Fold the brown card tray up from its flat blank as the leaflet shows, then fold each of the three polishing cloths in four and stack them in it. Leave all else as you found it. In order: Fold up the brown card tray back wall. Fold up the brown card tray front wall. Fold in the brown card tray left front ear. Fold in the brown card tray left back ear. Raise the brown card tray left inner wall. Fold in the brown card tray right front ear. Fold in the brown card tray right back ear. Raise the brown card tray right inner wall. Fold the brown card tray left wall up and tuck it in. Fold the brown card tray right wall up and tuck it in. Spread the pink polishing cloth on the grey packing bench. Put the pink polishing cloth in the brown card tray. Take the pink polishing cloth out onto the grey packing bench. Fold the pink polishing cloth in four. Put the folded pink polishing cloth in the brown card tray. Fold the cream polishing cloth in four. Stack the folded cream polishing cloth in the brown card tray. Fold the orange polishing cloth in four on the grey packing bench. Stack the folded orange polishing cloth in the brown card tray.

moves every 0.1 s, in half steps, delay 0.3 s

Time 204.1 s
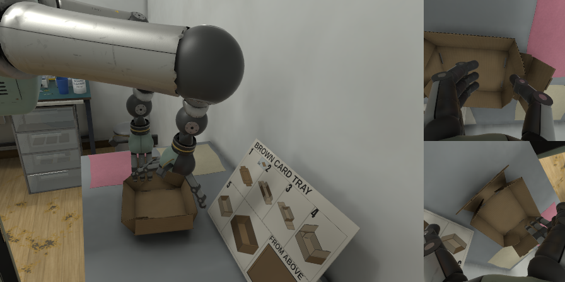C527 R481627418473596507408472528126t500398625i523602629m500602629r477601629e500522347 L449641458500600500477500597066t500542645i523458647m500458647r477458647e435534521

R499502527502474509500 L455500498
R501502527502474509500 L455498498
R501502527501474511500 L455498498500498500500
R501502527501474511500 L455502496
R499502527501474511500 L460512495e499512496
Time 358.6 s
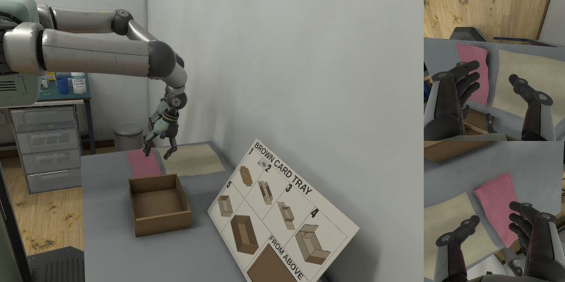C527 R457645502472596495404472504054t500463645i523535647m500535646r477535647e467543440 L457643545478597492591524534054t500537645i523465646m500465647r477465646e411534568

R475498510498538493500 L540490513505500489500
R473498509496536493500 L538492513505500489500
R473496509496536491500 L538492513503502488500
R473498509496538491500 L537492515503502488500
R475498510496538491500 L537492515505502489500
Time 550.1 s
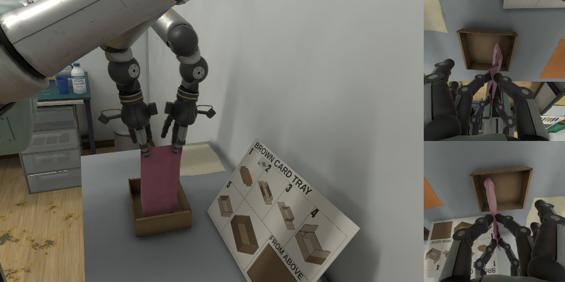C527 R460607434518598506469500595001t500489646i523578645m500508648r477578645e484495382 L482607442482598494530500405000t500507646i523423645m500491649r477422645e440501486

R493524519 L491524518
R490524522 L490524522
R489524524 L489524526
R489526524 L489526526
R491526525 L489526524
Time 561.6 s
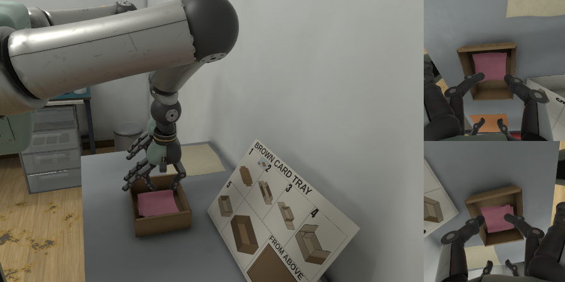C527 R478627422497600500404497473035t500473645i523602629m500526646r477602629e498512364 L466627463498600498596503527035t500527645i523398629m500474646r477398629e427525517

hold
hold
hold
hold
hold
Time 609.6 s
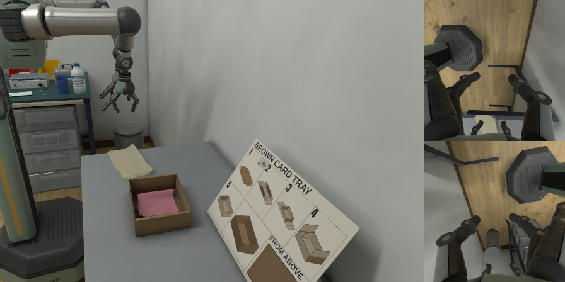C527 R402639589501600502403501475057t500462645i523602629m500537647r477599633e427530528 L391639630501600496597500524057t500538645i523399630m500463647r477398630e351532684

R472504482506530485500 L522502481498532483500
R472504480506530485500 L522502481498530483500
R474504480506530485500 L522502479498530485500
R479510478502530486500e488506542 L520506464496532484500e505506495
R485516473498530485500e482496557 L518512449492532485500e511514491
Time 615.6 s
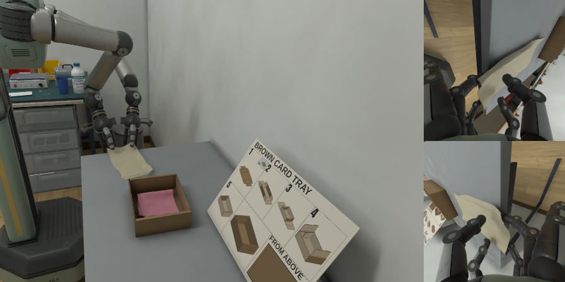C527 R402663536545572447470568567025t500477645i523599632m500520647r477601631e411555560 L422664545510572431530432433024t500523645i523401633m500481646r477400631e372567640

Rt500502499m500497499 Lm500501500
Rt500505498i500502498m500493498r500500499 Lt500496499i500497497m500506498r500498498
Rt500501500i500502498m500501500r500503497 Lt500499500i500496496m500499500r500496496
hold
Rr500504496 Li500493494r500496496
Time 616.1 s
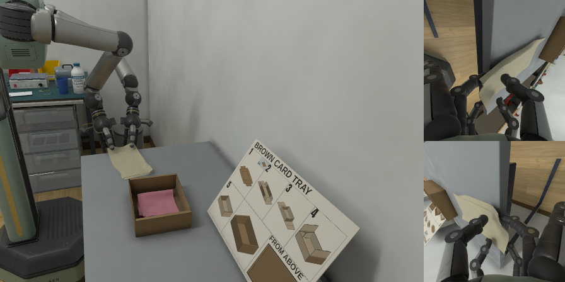C527 R402664536545572447470568567018t500480644i523602630m500516646r477600632e411555560 L422664545510572431530432433019t500521645i523402633m500484646r477401632e372567640

Rm500502501r500504496
Li500496496
Rt500502500m500499500r500504497 Lt500499500m500502500r500497497
R498500501t500504500m500496500 L498500501t500496500m500505500
R497502503t500504500m500495500 L497500503
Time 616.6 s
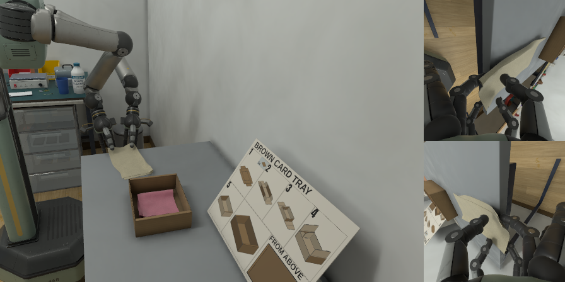C527 R402664536545572447470568567020t500480645i523603629m500518646r477599632e411555560 L422664545510572431530432433020t500520645i523398630m500482647r477401632e372567640

R497502503498500499500t500504500 L496502505t500496500m500505500
R497502503t500504500m500495500 L495502503t500496500m500505500
R497502503t500504500m500495500 L495502503t500496500m500505500
R497502503t500504500m500495500 L497502503t500496501m500505500
R497502503t500504500m500495500 L497502503t500496501m500505500
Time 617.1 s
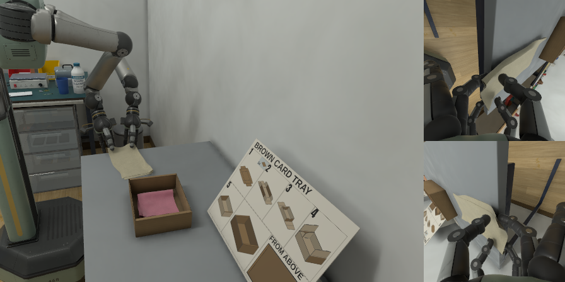C527 R402664536545572446470568567010t500485645i523603629m500513646r477602629e410556561 L421665546510572431530432433010t500515644i523402633m500488647r477401633e372568641

Rt500504500m500495500 L497502503t500496500m500505500
R498500501t500504500m500495500 Lt500495500m500506500
Rt500505500m500495500 Lt500494500m500506500
Rt500505500m500494500 Lm500507499
Rt500506500m500493499 Lt500496498m500506497
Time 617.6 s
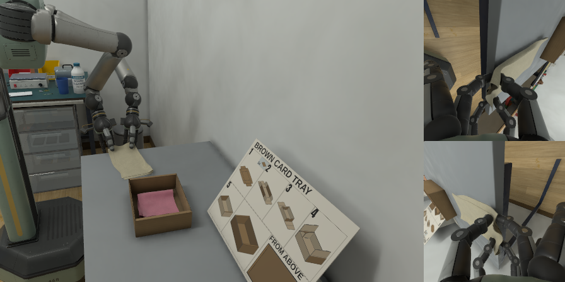C527 R401665537545572446470568567000t500489646i523603629m500507648r477603629e409556561 L421666546510572431530432433001t500511646i523402633m500493649r477401633e371568641

Rt500504498m500493497 Lt500491496i500497497m500513494r500497498
Rt500509496i500497502m500486494r500498502 Lt500487494i500501500m500519491r500501501
Rt500513494i500494505m500481490r500494505 Lt500486494i500504503m500521490r500504503
Rt500514494i500494505m500479490 Li500505504r500507506
Ri500494505r500494505 Li500504503r500507505
Ri500494505r500494505 Lr500507505
Ri500493505r500494505 Li500502501r500506504
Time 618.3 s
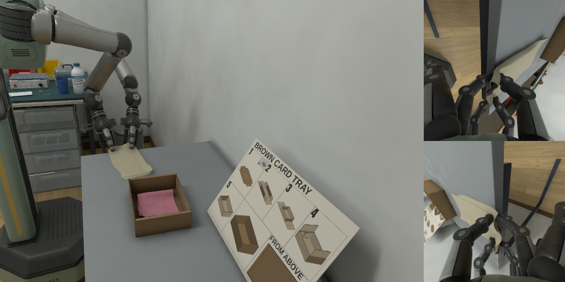C527 R401665537545572447470568567000t500490646i523598633m500507648r477598633e409556561 L421666546510572431530432433000t500511646i523408638m500494648r477404635e371568641

Ri500493504r500493505 Lr500506504
Ri500493504 Li500501501r500505503
Ri500493504 Li500503502
Ri500493504r500497502 Li500504502
Ri500493504 Li500502501r500503501
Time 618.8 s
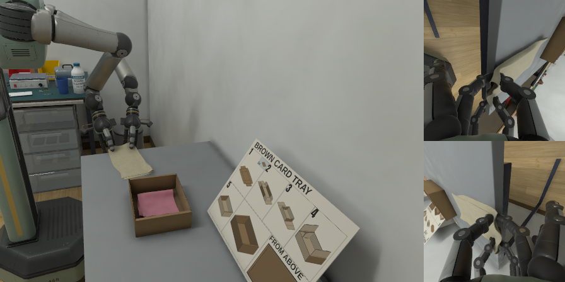C527 R401665537545572447470568567000t500490646i523588640m500507648r477590639e409556561 L421666546510572431530432433000t500511646i523411640m500494648r477413641e371568641

Ri500494503 Li500501501
Ri500495502 Li500503501r500503501
Li500502501r500504502
R498492499504500501500 L498490499502500501500i500500499r500505502
R498478499508500502500e511464499 L498474499508500502500i500502501
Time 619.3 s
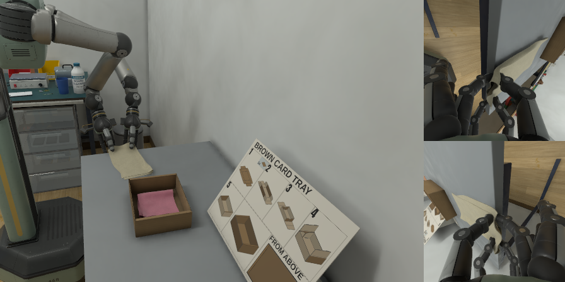C527 R401665537545572447470568567000t500490646i523580644m500507648r477587641e409556561 L421666546510572431530432433000t500511646i523413641m500494648r477417643e371568641

R498468499509500505500e516448496 L499464498512500503500
R496464499511500505500e520448487 L497460497511500505500i500505502
R500460500513502506500e519440484 L500456500511500505500
R503450503515502506500e519418484 L503448503515502506500
R505440505517502507500e520412472 L505442504517502507500i500502501
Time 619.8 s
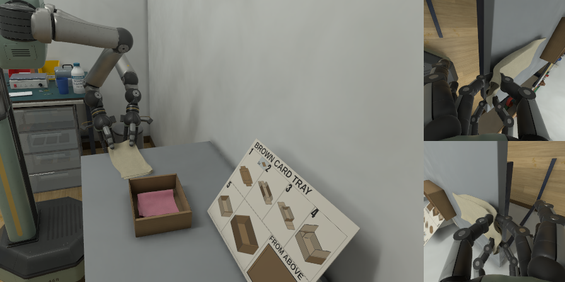C527 R401660537543576451469564570000t500490646i523577645m500507648r477587641e412548560 L421660546508576435531436430000t500511646i523418643m500494648r477423645e374562641

R505440504516502509500e525418453 L503440503519502507500
R505440504516502509500 L505440504519502507500
R505440504517500507500 L505442504516502509500
R505440505517500507500e526436420 L507440504516500509500
R504442507516502509500 L505440505519500507500
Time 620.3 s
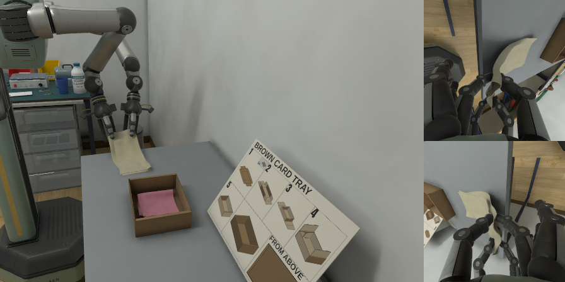C527 R403645539537585463466549580000t500490646i523577645m500507649r477587641e418526551 L423645547502585448534450420000t500511646i523422645m500493648r477423645e378546637

R501442513515502506500 L501442513517502507500
R495440526513502506500 L493442525515504506500
R489440539513504506500 L488442536513504506500
R486440544513504506500 L488438542513504506500
R486442542511504505500 L487440540513504506500
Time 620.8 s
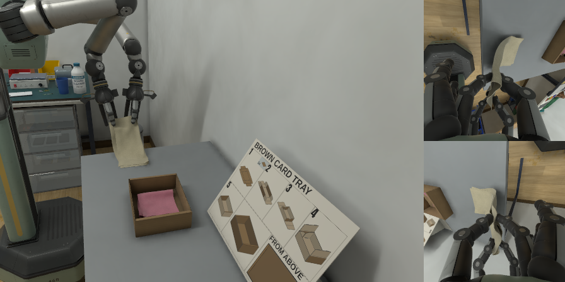C527 R404631541532592475464536586000t500490646i523577645m500507649r477587641e421509532 L424631550497592460536464414000t500511646i523422645m500493648r477423645e380532631

R487440538512504503500 L488440536515504506500
R487440538513504504500e482452462 L488442536515504506500
R487442540513502506500e482454460 L487442538513504506500
R485448546511502505500e484464475 L484448543511502505500
R481460553509502505500e485476500 L481458553510502503500
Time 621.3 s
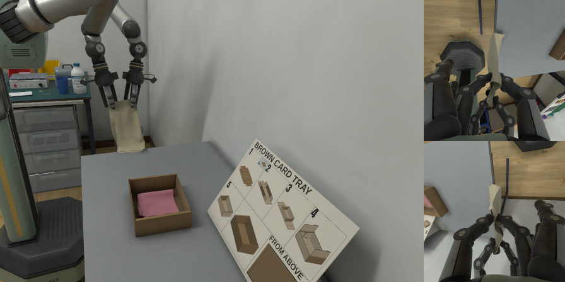C527 R401613553526596487466522591000t500491646i523577645m500507649r477587641e417495523 L421613561490596473534478409000t500511646i523422645m500493648r477423645e378517631

R477470560508502502500 L478470558508502502500
R477472562508502502500 L479472561507502504500
R477472560508502502500 L478472558507502504500
R478472556508502502500 L476472556510502503500
R478472556508502502500 L476472556510502503500e480466519
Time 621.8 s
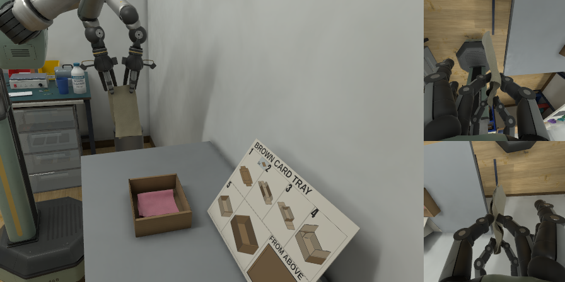C527 R397604566523597494467514593000t500491646i523577645m500507649r477587641e413488524 L417604573487597481533486407000t500511646i523422645m500493648r477423645e373507637

R478472556508502502500 L478472556508502502500e478466519
R478472558507502504500 L478472556507502504500
R478472558507502504500e485490523 L478472558507502504500
R478472558508502502500e482488526 L478472558508502502500
R476472558508502502500e484492527 L478472556508502502500
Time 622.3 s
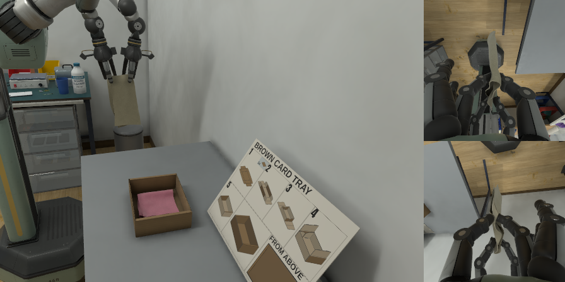C527 R392596582521598500468506595000t500491646i523577645m500507649r477587641e409485530 L412596589485598488532494405000t500511646i523422645m500493648r477423645e367498644

R481478545506500502500 L482478543506502502500
R490490520504500501500 L491488518
hold
hold
L499500498
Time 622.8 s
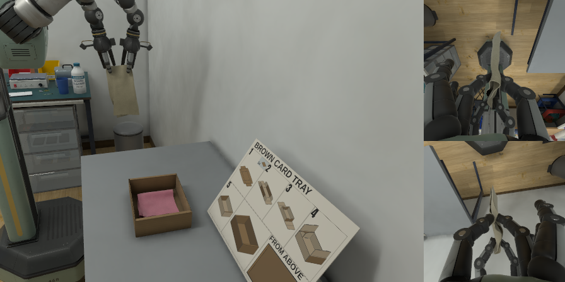C527 R386590596518598506470500595000t500491646i523577645m500507649r477587641e405482536 L407590603483598494530499405000t500511646i523422645m500493648r477423645e362492650

hold
hold
hold
R498498499
hold
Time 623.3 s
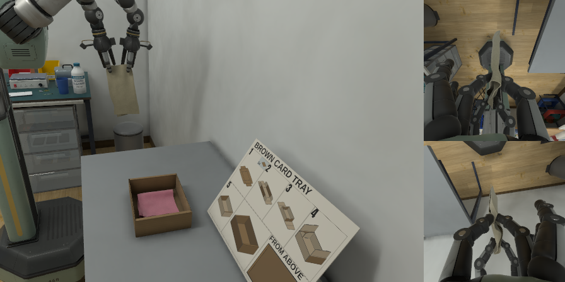C527 R387590596518598506470500595000t500491646i523577645m500507649r477587641e406483535 L408590603483598494530500405000t500511646i523422645m500493648r477423645e362492650

hold
hold
hold
hold
hold
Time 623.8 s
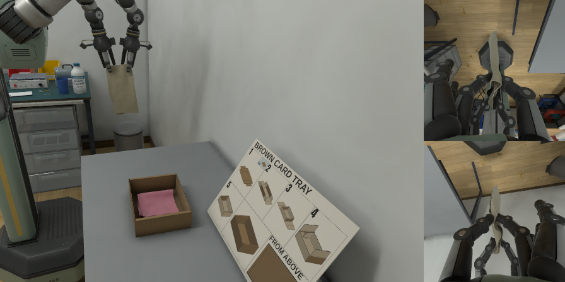C527 R387590596518598506470500595000t500491646i523577645m500507649r477587641e405482535 L408590603483598494530500405000t500510646i523422645m500493648r477423645e362492650

hold
hold
hold
hold
hold
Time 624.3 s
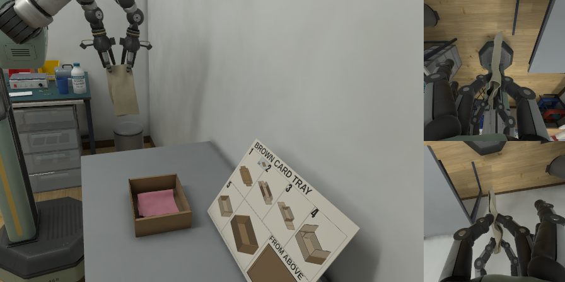C527 R387590596518598506470500595000t500491646i523577645m500507649r477587641e405482535 L408590603483598494530500405000t500510646i523422645m500493648r477423645e362492650

hold
hold
hold
hold
hold
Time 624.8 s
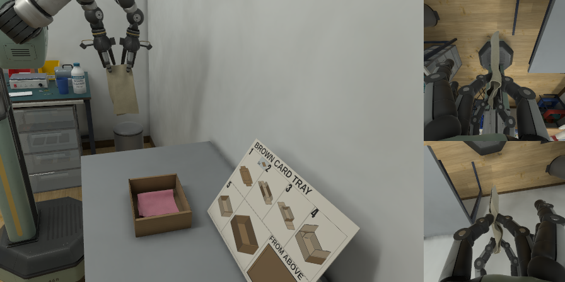C527 R387590596518598506470500595000t500491646i523577645m500507649r477587641e405482535 L408590603483598494530500405000t500511646i523422645m500493648r477423645e362492650

hold
hold
hold
hold
hold
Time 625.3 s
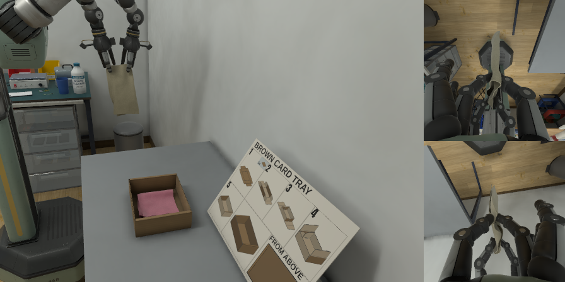C527 R387590596518598506470500595000t500491646i523577645m500507649r477587641e405482535 L408590603483598494530500405000t500511646i523422645m500493648r477423645e362492650

hold
hold
hold
R498482499 L498484499
R498464499 L498472499501500502500
